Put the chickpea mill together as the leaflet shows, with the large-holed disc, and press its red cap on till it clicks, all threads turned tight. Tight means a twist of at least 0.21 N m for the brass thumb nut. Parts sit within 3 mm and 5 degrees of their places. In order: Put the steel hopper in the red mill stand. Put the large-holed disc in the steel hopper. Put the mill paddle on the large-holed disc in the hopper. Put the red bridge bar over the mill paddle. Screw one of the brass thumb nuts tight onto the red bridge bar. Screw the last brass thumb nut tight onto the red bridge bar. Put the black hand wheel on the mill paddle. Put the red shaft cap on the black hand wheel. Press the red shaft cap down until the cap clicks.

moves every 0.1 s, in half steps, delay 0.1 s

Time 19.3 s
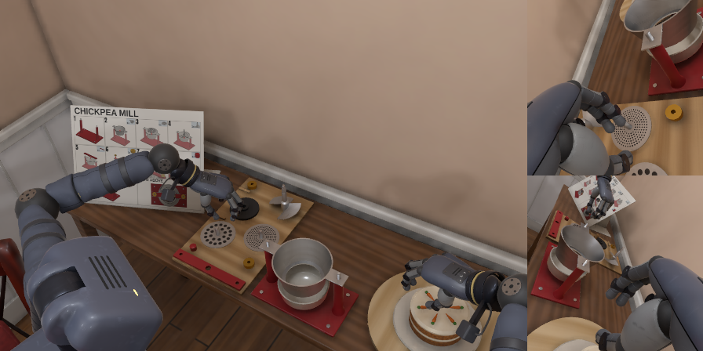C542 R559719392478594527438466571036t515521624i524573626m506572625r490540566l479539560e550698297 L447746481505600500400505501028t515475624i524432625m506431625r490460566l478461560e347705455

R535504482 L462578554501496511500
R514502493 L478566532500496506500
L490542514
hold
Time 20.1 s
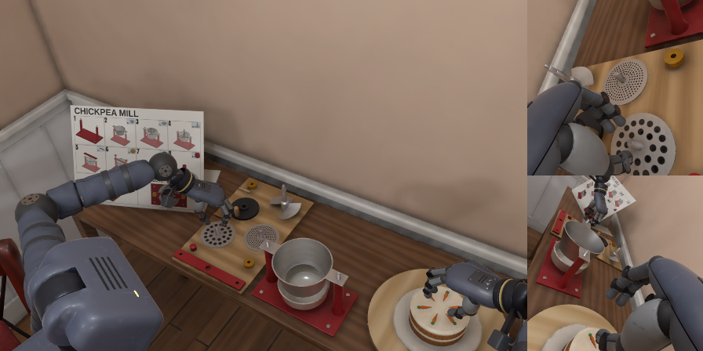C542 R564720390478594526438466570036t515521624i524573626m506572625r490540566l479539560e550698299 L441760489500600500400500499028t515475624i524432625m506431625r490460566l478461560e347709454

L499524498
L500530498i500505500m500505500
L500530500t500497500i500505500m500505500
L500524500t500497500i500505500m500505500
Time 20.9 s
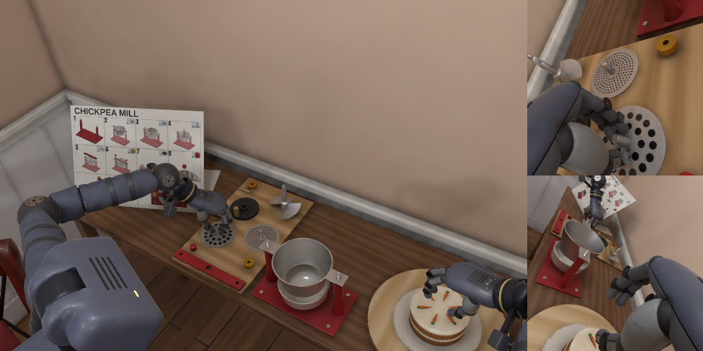C542 R564720390478594526438466570036t515521624i524573626m506572625r490540566l479539560e550698299 L441769488500600500400500499008t515467624i524444626m506444625r490460566l478461560e347711454

Lt500496500i500505500m500505500
Lt500499500i499501500m500501500
L498500500500500502500t501495498i499502498m500502498r500500499l501500499
Lt501490497i498504498m500504497r500500497l501500497
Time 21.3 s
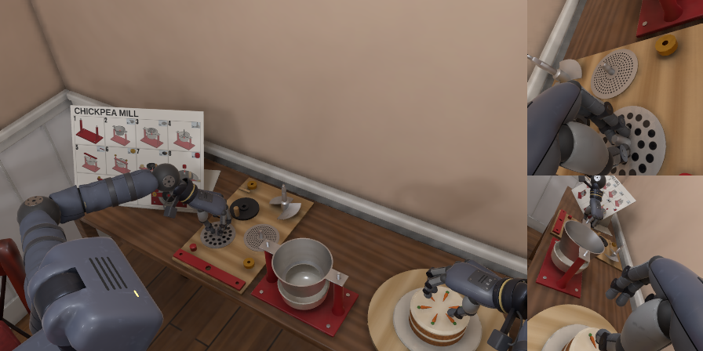C542 R564720390478594526438466570036t515521624i524573626m506572625r490540566l479539560e550698299 L441769488500600500400500499005t515466624i524446626m506446626r490460566l479461559e347711454

Lt501489497i499505498
Lt501494498i499503499m499503498r500500497
Lr500500497l500500498
L500498500l500500498
L502484500m500503499r500500497l500499498
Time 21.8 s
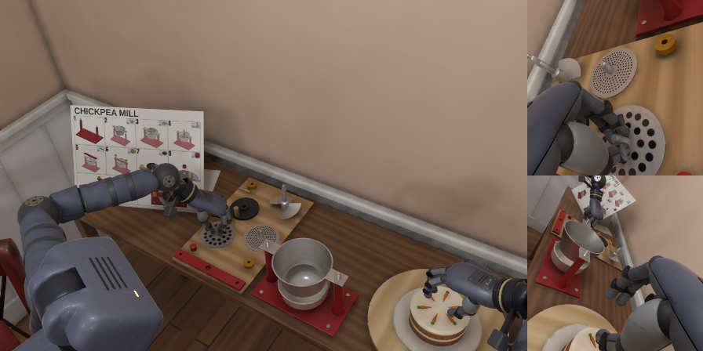C542 R564720390478594526438466570036t515521624i524573626m506572625r490540566l479539560e550698299 L441769488500600500400500499004t515465624i524446625m506446625r490460561l479460556e347711454

L505464497r500500497l501499498
L516436485
L530416470r500499498l500499498
L546408456t500493498i499504498
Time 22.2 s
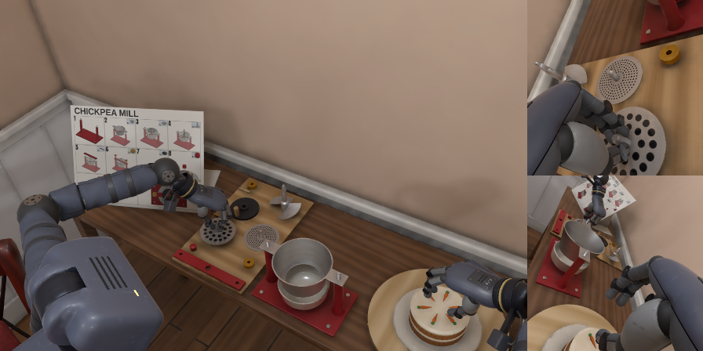C542 R564720390478594526438466570036t515521624i524573626m506572625r490540566l479539560e550698299 L443759486500600500400500499004t516465624i523446625m506446625r490460559l479459553e348709455

L557408444t500492498i499505498m500504498r500499498l500499498e533486516
L565412438t500491497r499499499e546480522
L568418435e560486523
L571424431m500505498r499499499l500500499e570492524
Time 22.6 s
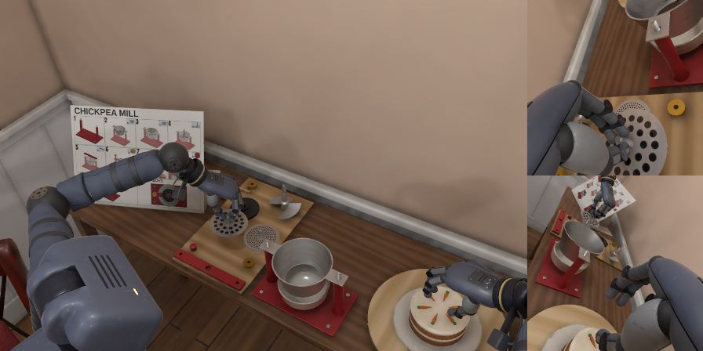C542 R564720390478594526438466570036t515521624i524573626m506572625r490540566l479539560e550697299 L456740474500600500400500498003t516465624i524447625m506446625r490459557l479458551e358706460

L576430428t499491498r500498499e575486523
L579438425e583480521
L581444423
L584454420
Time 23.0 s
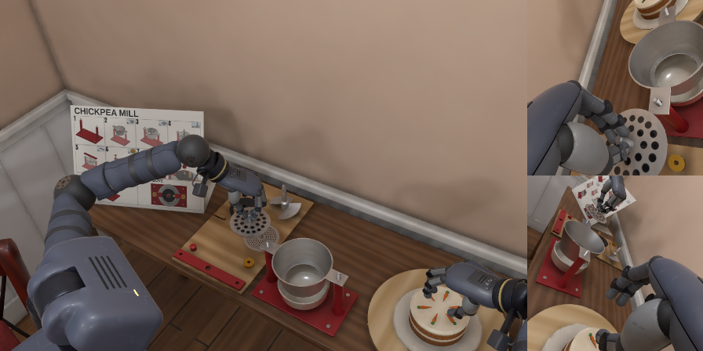C542 R564720390478594526438466570036t515521624i524573626m506572625r490540566l479539560e550698299 L473726459499600500400499499003t515464624i524447625m506446625r490457556l478458551e376702464

L584468420i499505499m499506497
L577494424
L568520433
R500500500 L552548449t499490497i499506498m500507497
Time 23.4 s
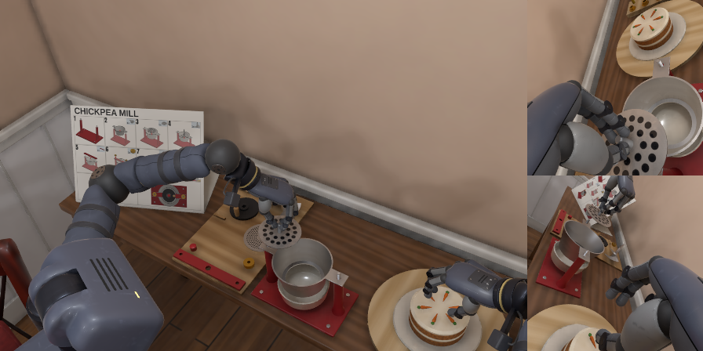C542 R564720390478594526438466570036t515521624i524573626m506572625r490540566l479539560e550698299 L491722443499600500400499499003t515464624i524447625m506446625r490457556l478458551e397700464

L538572464e533526494
L522590479e507538498
L509598490e497546497
L501584496e490544498
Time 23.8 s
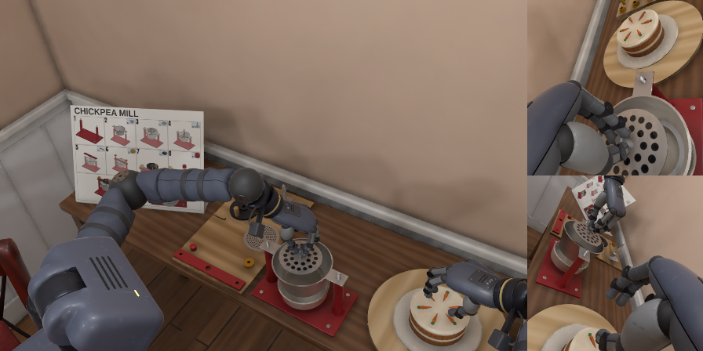C542 R564720390478594526438466570036t515521624i524573626m506572625r490540566l479539560e550698299 L498738436499600500400499498002t515465624i524448625m506446626r490457556l478458551e401708463

L498556500e492526498
L498528500500500498500
hold
L500498500
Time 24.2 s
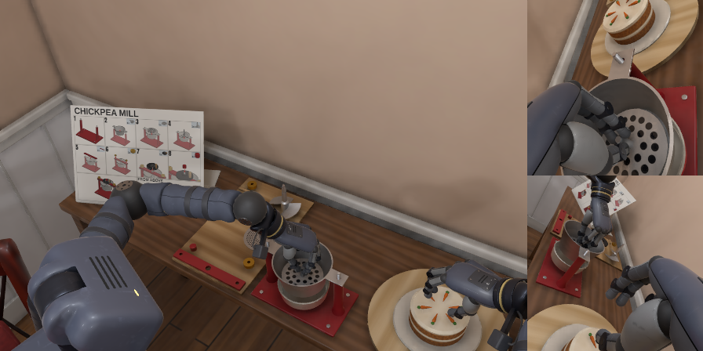C542 R564720390478594526438466570036t515521624i524573626m506572625r490540566l479539560e550698299 L498749436500600500400500499002t515465624i524448625m506446626r490457556l478458551e399712463

hold
Lt500489497i499503499
hold
L500498500500500498500
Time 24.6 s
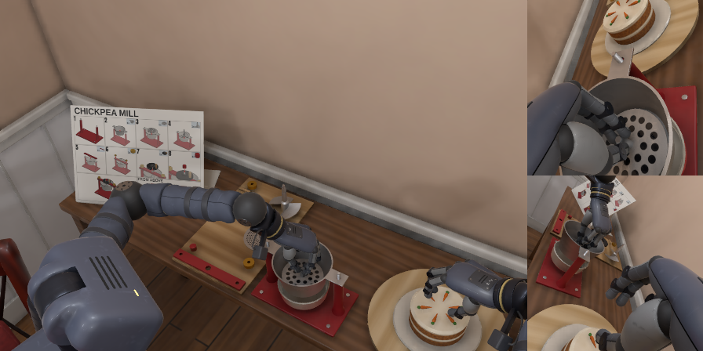C542 R564720390478594526438466570036t515521624i524573626m506572625r490540566l479539560e550698299 L498749436500600500400500499002t515464624i524448625m506446626r490457556l478458551e399712463

L500500500500500494500
L498502500498500493500
L498504500
L500506500
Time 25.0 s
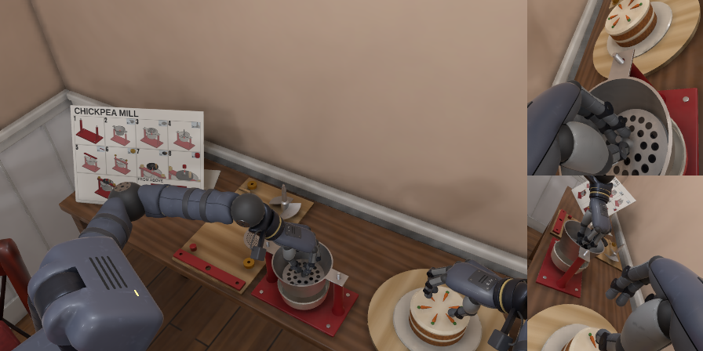C542 R564720390478594526438466570036t515521624i524573626m506572625r490540566l479539560e550698299 L499749436504600499400504498002t515464624i524448626m506446626r490457556l478458551e397713463

L500506498
hold
L498502500
hold
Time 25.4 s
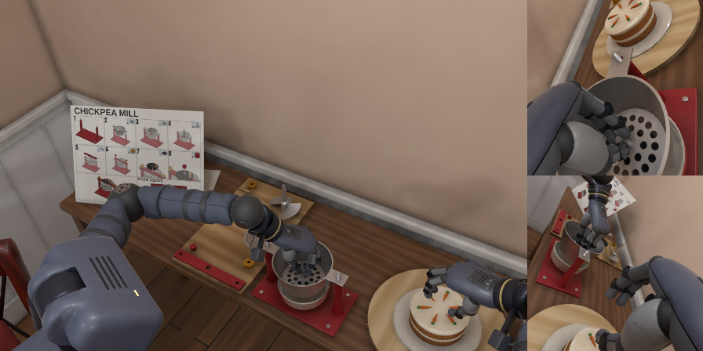C542 R564720390478594526438466570036t515521624i524573626m506572625r490540566l479539560e550698299 L499750436504600499400504499002t515464624i524448626m506446626r490457556l478458551e397714463

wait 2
L500500500t500495498i499502499m500504498
Lt500499500i500500501m500501500
L500498500t500501500i500498500m500498500
L500494500t500502500i500497500m500497500
L500474500t500504500i500496500m500496500
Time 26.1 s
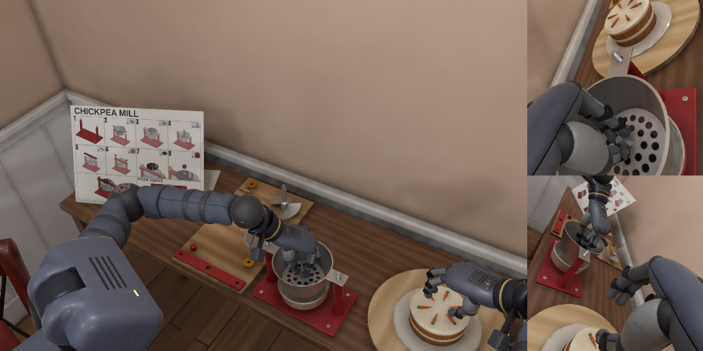C542 R564720390478594526438466570036t515521624i524573626m506572625r490540566l479539560e550698299 L498750436503600499400503499006t515467625i524447626m506444626r490457556l478458551e397713463

L499452504t500507500i501487500m500490500r500501502l500501501
L497438520500496500500t500513500i501479499m500485500r500503503l501502505
L496432542500490502500t500509500i500484498m500488499r500501505l500501504
L493440577500484502500r500501503l501502504
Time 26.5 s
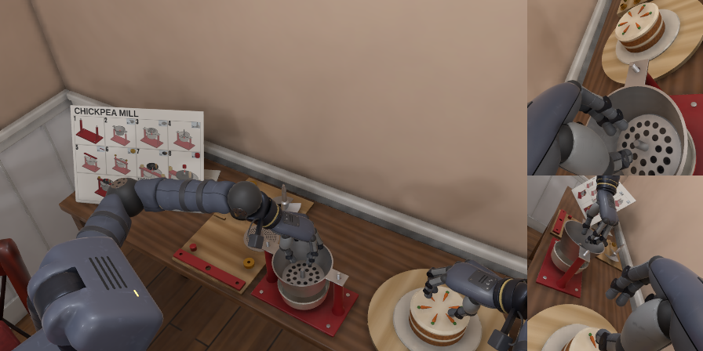C542 R564720390478594526438466570036t515521624i524573626m506572625r490540566l479539560e550698299 L498738440503600499400503495032t515477625i525431626m506430626r490459559l478460554e397708464

L490450607500480502500i499498500r500500502l500501504
L486466622500476502500r500500502l501501504
L487478627500474502500r500500502l500499503e479484503
L488490629501472502500r500500502l501500502e489484501
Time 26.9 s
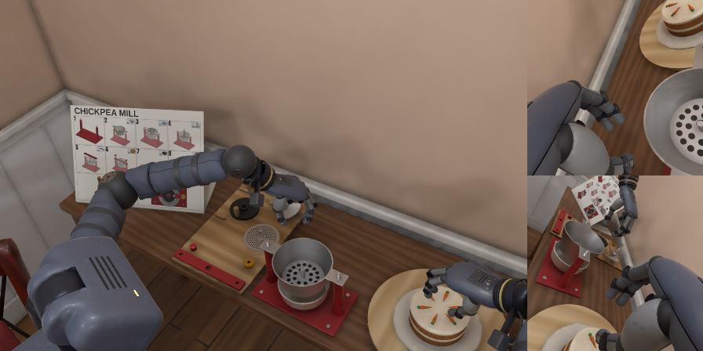C542 R564720390478594526438466570036t515521624i524573626m506572625r490540566l479539560e550698299 L495730465502600499402502478035t515478625i524429626m506428625r490459562l479461558e393704465

L488500629501472502500t500499500r500500502l500500501e494492500
L487512627502474500500r500500502e502500500
L487522627502474500500r500500502e508500500
L489534619501476502500e513504497
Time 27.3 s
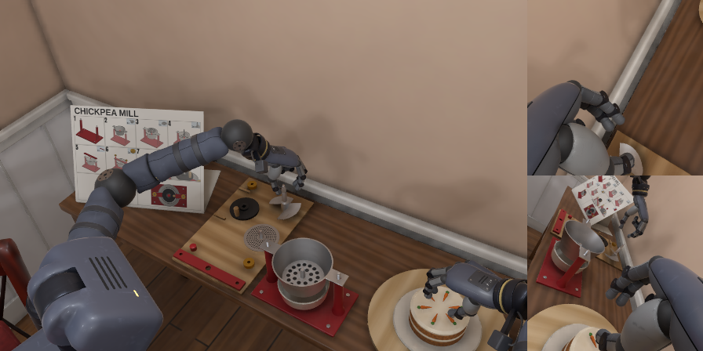C542 R564720390478594526438466570036t515521624i524573626m506572625r490540566l479539560e550698299 L491732493501600499409500459034t515478625i524429626m506428625r490459565l478461559e393703465

L489548602502480500500r500501501
L493556568502486500500
L497552536502492500500
L499534514
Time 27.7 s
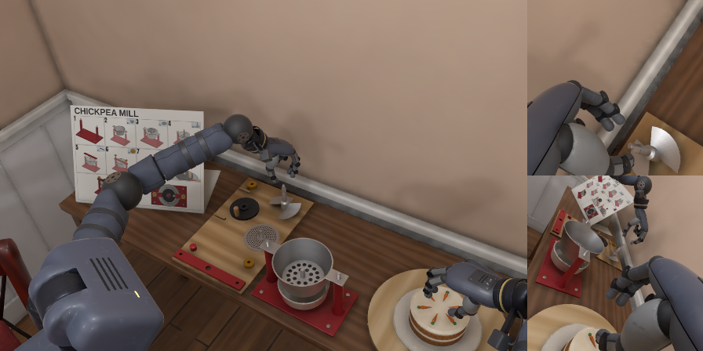C542 R564720390478594526438466570036t515521624i524573626m506572625r490540566l479539560e550698299 L489742509500600499414500449034t515477625i524429626m506428625r490460566l478461559e396706464

hold
hold
hold
L500516498t500495500i500505500m500504500
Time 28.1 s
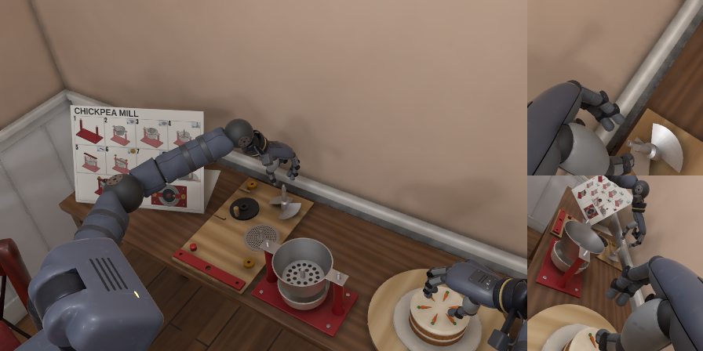C542 R564720390478594526438466570036t515521624i524573626m506572625r490540566l479539560e550698299 L489744509500600500414500449034t515477625i524429626m506428625r490460566l478461559e396707464

L500532498t500494500i500506500
L500542500t500494500i500506500m500504500
L500542500t500495500i500506500m500505500
L500540500t500495500i500506500
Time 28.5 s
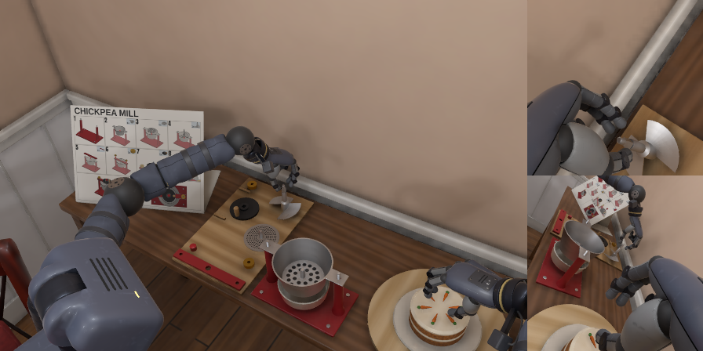C542 R564720390478594526438466570036t515521624i524573626m506572625r490540566l479539560e550698299 L489752509500600500414500449021t515471625i524436626m506433625r490460566l478461559e396711464

L500532500t500495500i500506500m500505500
L500526500t500495500i500506500m500505500
L500518500t500495500i500506500m500505500
L500510500i500506500m500505500
